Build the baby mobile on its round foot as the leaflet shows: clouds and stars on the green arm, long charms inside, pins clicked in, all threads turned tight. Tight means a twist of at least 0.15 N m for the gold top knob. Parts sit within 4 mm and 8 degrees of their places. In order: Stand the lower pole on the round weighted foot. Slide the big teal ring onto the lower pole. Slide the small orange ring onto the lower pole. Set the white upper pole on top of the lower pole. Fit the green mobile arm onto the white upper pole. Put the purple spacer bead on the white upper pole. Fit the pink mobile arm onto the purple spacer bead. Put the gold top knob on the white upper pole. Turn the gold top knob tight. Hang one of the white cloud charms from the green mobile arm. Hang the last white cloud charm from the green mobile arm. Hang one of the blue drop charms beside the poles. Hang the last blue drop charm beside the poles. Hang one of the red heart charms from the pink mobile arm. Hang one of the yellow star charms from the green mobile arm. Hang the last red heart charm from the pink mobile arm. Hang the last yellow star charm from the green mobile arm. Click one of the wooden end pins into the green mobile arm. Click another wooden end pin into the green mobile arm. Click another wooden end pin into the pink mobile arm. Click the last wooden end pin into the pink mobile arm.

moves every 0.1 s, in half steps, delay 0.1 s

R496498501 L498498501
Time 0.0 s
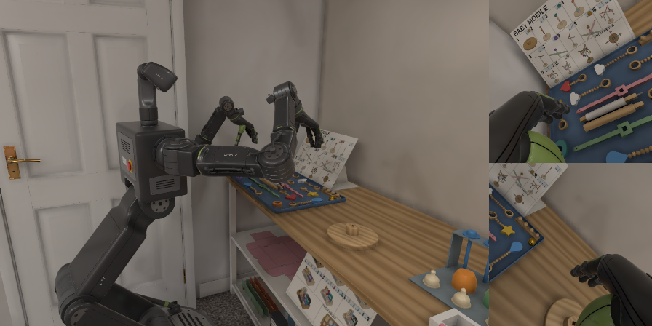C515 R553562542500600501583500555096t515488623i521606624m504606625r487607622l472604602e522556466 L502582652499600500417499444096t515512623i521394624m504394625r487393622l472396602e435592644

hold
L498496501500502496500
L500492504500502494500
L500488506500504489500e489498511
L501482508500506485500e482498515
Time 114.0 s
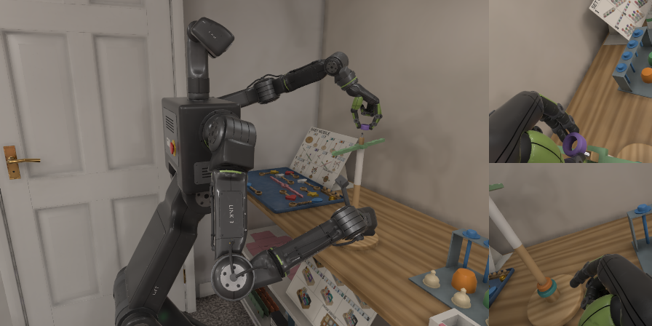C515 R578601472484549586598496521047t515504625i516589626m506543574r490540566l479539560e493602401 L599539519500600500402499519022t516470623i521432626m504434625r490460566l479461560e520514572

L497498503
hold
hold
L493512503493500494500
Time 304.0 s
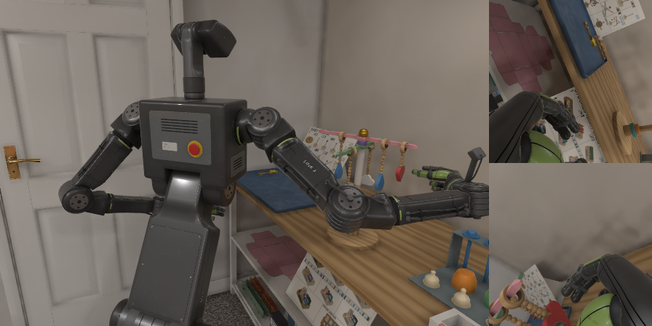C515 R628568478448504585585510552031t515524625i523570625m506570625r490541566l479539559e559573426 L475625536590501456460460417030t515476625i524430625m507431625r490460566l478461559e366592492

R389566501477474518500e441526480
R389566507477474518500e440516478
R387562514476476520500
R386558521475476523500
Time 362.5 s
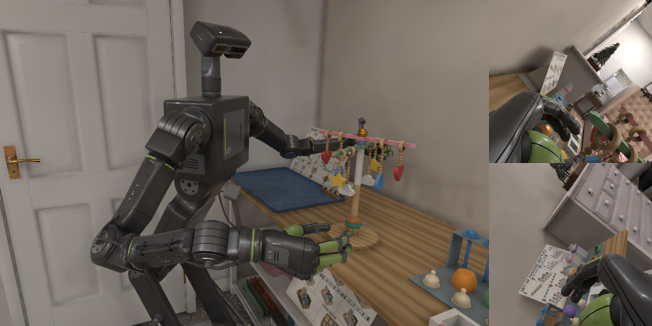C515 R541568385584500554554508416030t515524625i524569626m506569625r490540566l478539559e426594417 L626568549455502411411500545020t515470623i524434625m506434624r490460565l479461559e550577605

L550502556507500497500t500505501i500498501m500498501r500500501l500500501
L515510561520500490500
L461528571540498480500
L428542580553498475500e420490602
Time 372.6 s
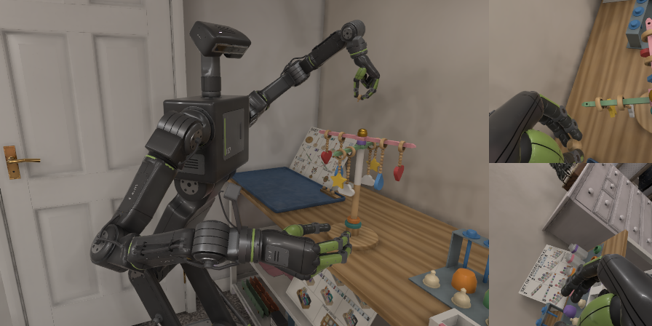C515 R541568384584500554554508416030t515524625i524569626m506569625r490540566l478539559e426594417 L606519551475596515405473514008t515464624i523442625m505440626r490457556l478458551e555498603

L571582485498440468500t501478491i498509496m501515492
L572586487500446468500e528516472
L557580491499460477500i498509497e525516475
L526568496499480487500t501477491m498515493e515518490
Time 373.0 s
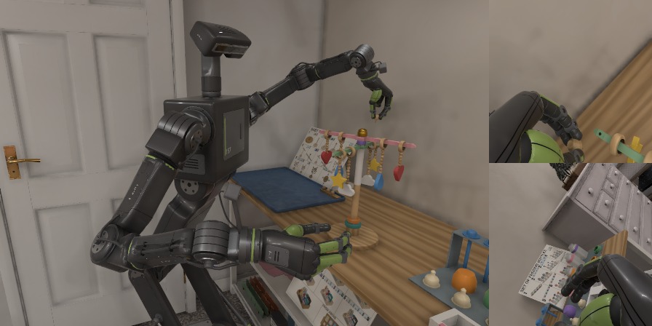C515 R541568384584500554554508416030t515524625i524569626m506569625r490540566l478539559e426594417 L623537547492599508405495470008t515464624i524442624m507440625r490457556l478458551e560502599

L504546500
L497518503499498498500t500480492i498507497m498514493
Lt500485495i498505498m499512494
hold
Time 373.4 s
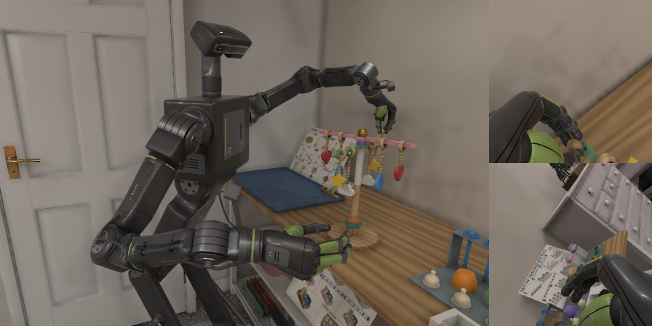C515 R541568385584500554554508416030t515524625i524569626m506569625r490540566l478539559e426594417 L626548546497600508408500462008t515464624i524442625m506440626r490457556l478458551e562505598

Li499506498
hold
L498498501
L497500499
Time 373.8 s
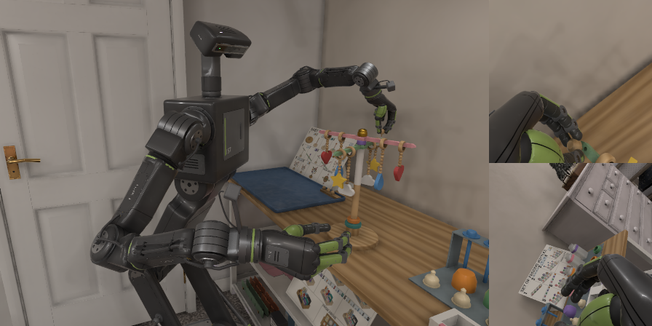C515 R541568384584500554554508416030t515524625i524569626m506569625r490540566l478539559e426594417 L627548546497600508408500461009t515465624i524442624m506440625r490457556l478458551e562505598

L499502496
hold
hold
L498498501
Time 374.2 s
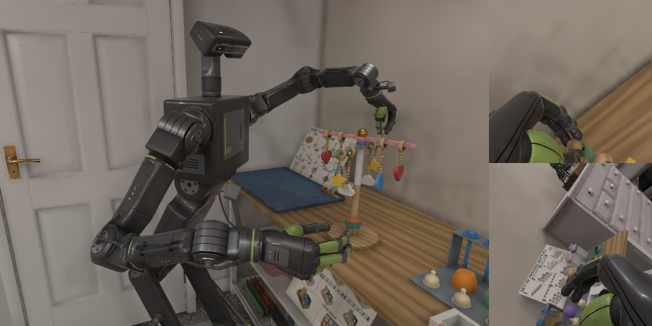C515 R541568384584500554554508416030t515524625i524569626m506569625r490540566l478539559e426594417 L627548546497600508408500461008t515465624i524442624m506441625r490457556l478458551e563505597

hold
hold
L497498503
hold
L497498503
L496498501
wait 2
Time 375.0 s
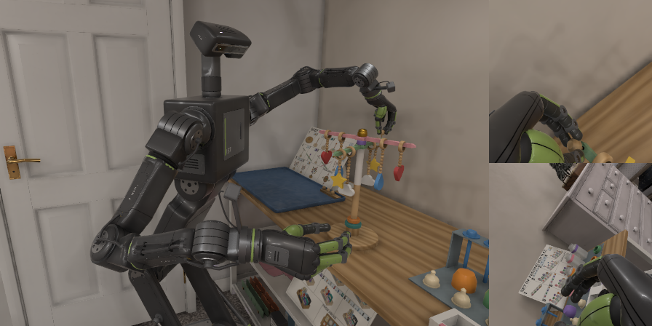C515 R541568384584500554554508416030t515524625i524569626m506569625r490540566l478539559e426594417 L626548546497600508408500461008t515465624i524442624m506441625r490457556l478458551e562505598

L499500503
L500504504
L500504504
L500504504
hold
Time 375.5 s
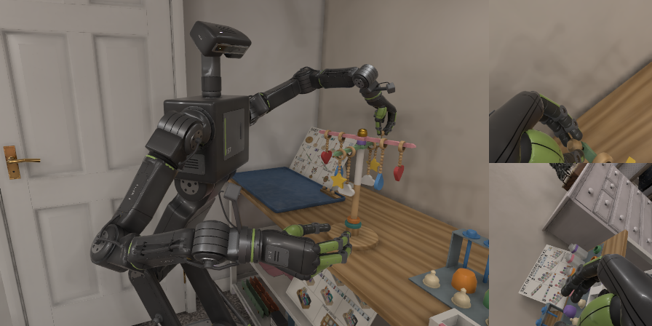C515 R541568384584500554554508416030t515524625i524569626m506569625r490540566l478539559e426594417 L627549546497600508408500461008t515465624i524442624m506441625r490457556l478458551e563505598

hold
hold
hold
hold
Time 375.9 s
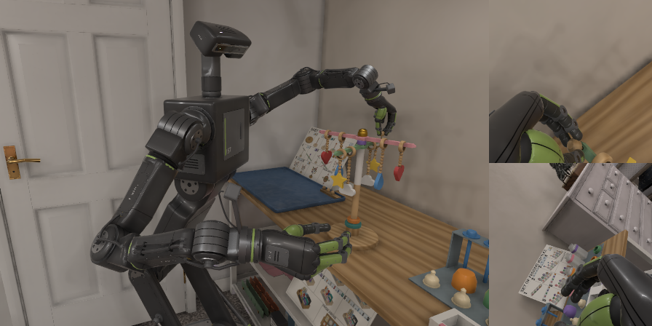C515 R541568384584500554554508416030t515524625i524569626m506569625r490540566l478539559e426594417 L627550546497600508408500461008t515465624i524442624m506441625r490457556l478458551e563506598

hold
hold
hold
L504502509493500503500
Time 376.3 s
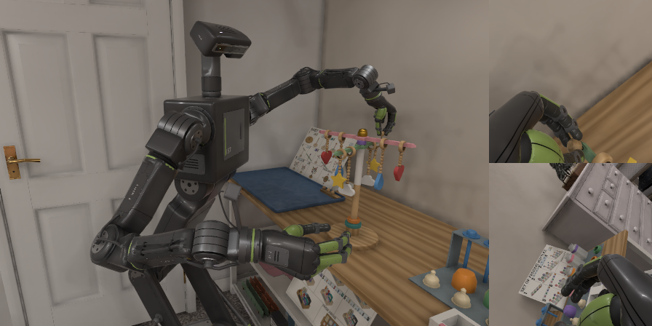C515 R541568384584500554554508416030t515524625i524569626m506569625r490540566l478539559e426594417 L627550546497600508408500461008t515465624i524442624m506441625r490457556l478458551e563506598

L510508515488500507500
L514512520488500507500
L514512518490500506500
L513510516492500507500
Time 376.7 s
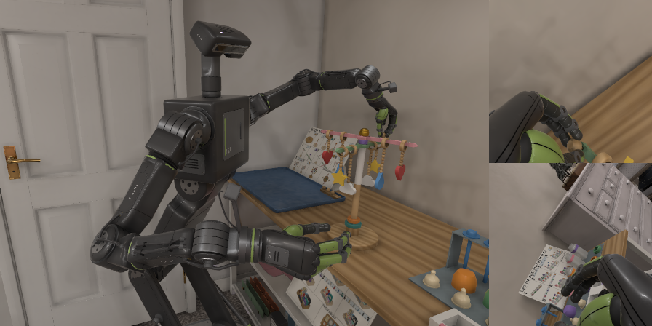C515 R541568384584500554554508416030t515524625i524569626m506569625r490540566l478539559e426594417 L629552549493600500408493462008t515465624i524442624m506441625r490457556l478458551e562508600

L512510515492500507500
hold
L500500504
hold
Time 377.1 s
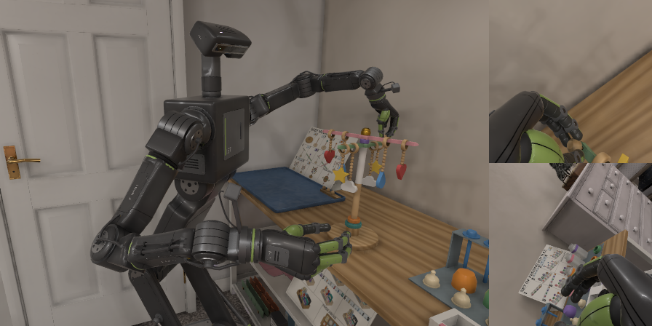C515 R541568385584500554554508416030t515524625i524569626m506569625r490540566l478539559e426594417 L631554551488599496408488462008t515465624i524442624m506441625r490457556l478458551e562510601

hold
Lt501483494m500511495
hold
hold
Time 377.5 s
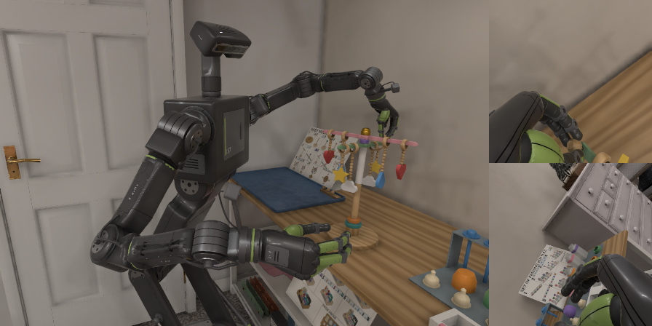C515 R541568384584500554554508416030t515524625i524569626m506569625r490540566l478539559e426594417 L631554551489599496408488462008t515465624i524442624m506441625r490457556l478458551e562510601

hold
hold
hold
hold
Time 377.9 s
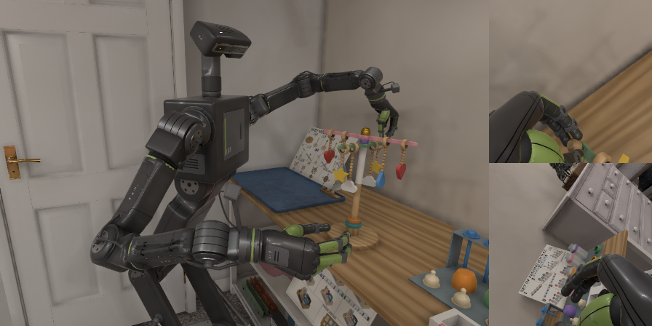C515 R541568384584500554554508416030t515524625i524569626m506569625r490540566l478539559e426594417 L631554551489599496408488462008t515465624i524442624m506441625r490457556l478458551e562510601

L500504504496500501500
L502508506493500503500
L503512507490498502500
L502512506492498501500t500482494i498506498m500512495
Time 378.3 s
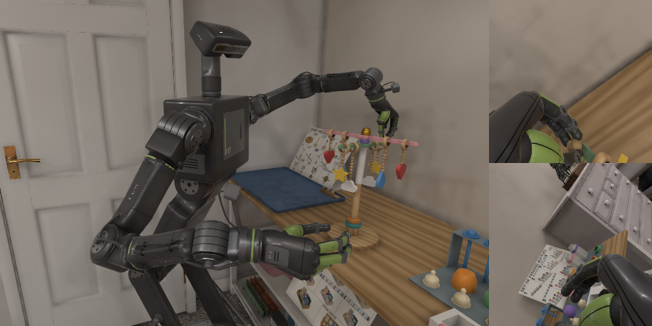C515 R541568384584500554554508416030t515524625i524569626m506569625r490540566l478539559e426594417 L632555551488599492408486462008t515465624i524442624m506441625r490457556l478458551e562511602

Lt501480492i498507497m500513494
L498504501498500501500t501477491i498509497m500514493
Lt501476490m499515493
hold
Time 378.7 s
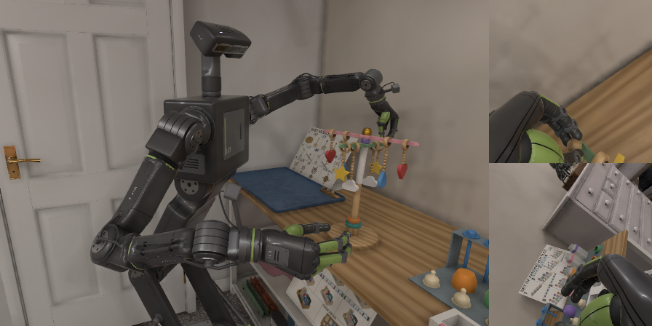C515 R541568385584500554554508416030t515524625i524569626m506569625r490540566l478539559e426594417 L632556552487599489409484462008t515464624i524442624m507440625r490457556l478458551e562512603

hold
hold
hold
hold
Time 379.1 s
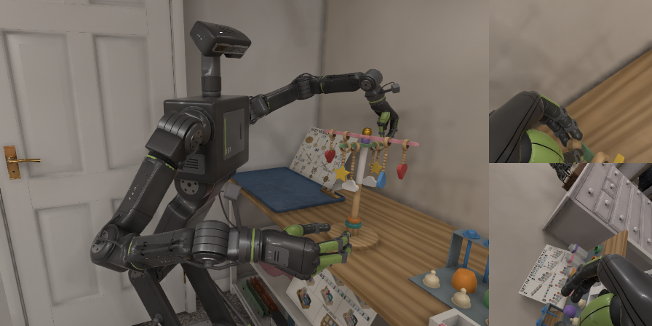C515 R541568385584500554554508416030t515524625i524569626m506569625r490540566l478539559e426594417 L632556552487599489409484462008t515464624i524442625m505440625r490457556l478458551e562512603

hold
hold
L496506501498500501500
L496510501
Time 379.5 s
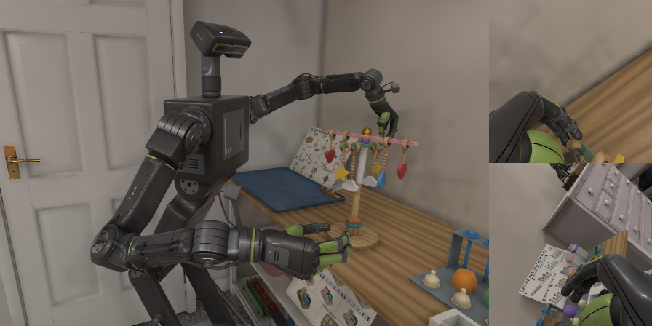C515 R541568385584500554554508416030t515524625i524569626m506569625r490540566l478539559e426594417 L632556552487599489409484462008t515464624i524442625m505440625r490457556l478458551e562512603

L496514501496500500500
L498516501494498500500
L499518503494498502500
L496518501494500502500
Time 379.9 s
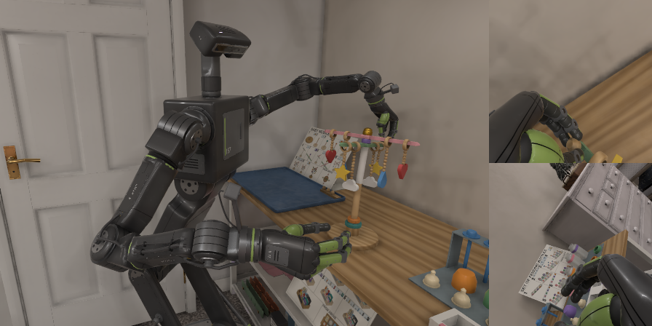C515 R541568385584500555554508416030t515524625i524569626m506569625r490540566l478539559e426594417 L633557553488598485409483462008t515464624i524442625m505440625r490457556l478458551e561513605

L496516500
hold
hold
hold
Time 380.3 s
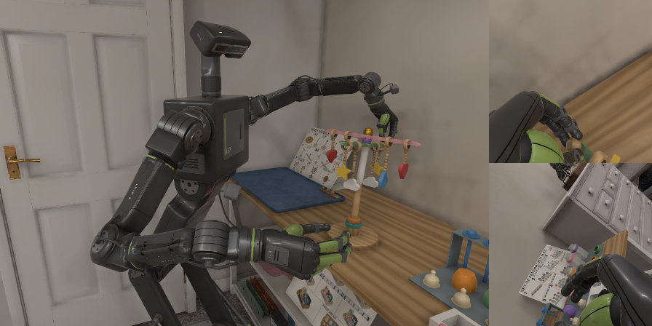C515 R541568385584500554554508416030t515524625i524569626m506569625r490540566l478539559e426594417 L633558553488598483409483462007t515463624i524442625m505440625r490457556l478458551e561514606

L494516496500500504500
L496518495500500506500
hold
hold
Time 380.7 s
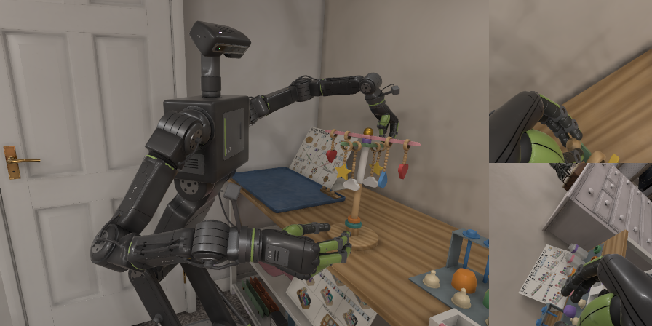C515 R541568385584500554554508416030t515524625i524569626m506569625r490540566l478539559e426594417 L633559553487598483409481462007t515463624i524442625m505441625r490457556l478458551e562514605

hold
hold
Lt502476490m500512495
hold
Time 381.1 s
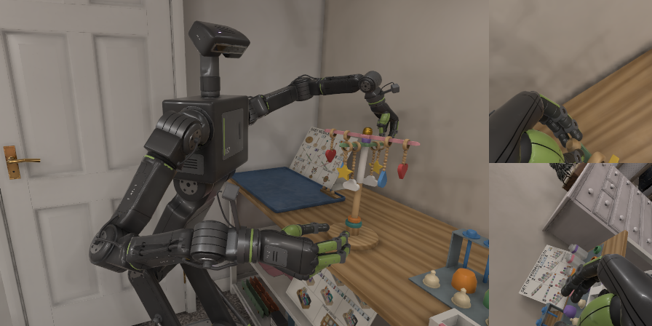C515 R540568384584500554554508416030t515524625i524569626m506569625r490540566l478539559e426594417 L633557552487598483409481462007t516465624i524443624m505442624r490457556l478458551e562514605

hold
hold
hold
hold
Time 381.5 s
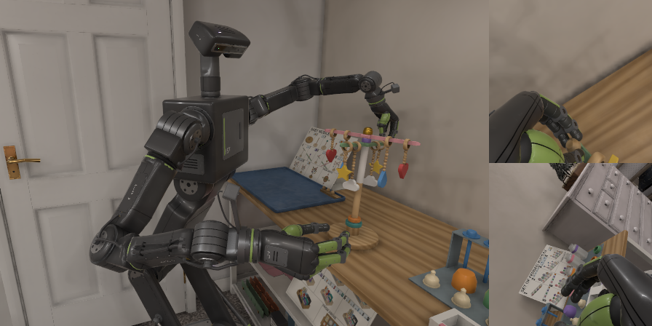C515 R540568384584500554554508416030t515524625i524569626m506569625r490540566l478539559e426594417 L633557552487598483409481462007t516465624i524443624m505442624r490457556l478458551e562514605

hold
hold
hold
hold
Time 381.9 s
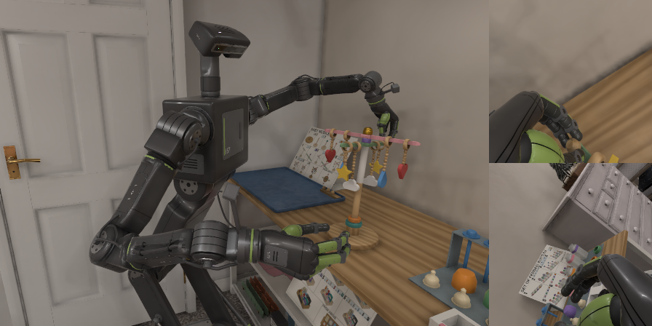C515 R540568384584500554554508416030t515524625i524569626m506569625r490540566l478539559e426594417 L633557552487598483409481462007t516465624i524443624m505442624r490457556l478458551e562514605

hold
hold
hold
hold
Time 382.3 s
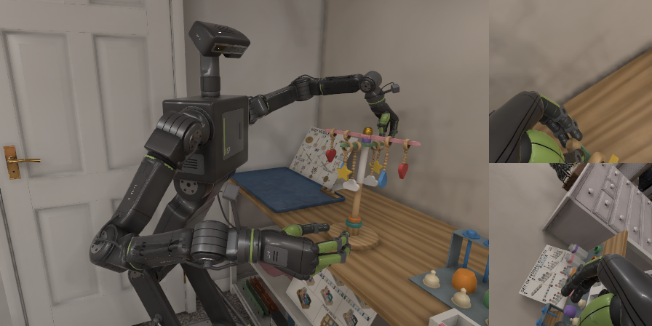C515 R540568384584500554554508416030t515524625i524569626m506569625r490540566l478539559e426594417 L633557552487598483409481462007t516465624i524443624m505442624r490457556l478458551e562514605

hold
hold
hold
hold
L493512498509500501500
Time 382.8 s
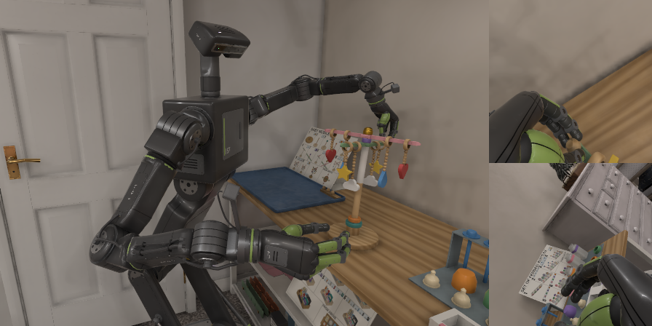C515 R540568384584500554554508416030t515524625i524569626m506569625r490540566l478539559e426594417 L633557552487598483409481462007t516465624i524443624m505442624r490457556l478458551e562514605

L489502494518500497500
L487494490522500496500e505480481
L487488488519498495500e505476479
L483482485514500492500
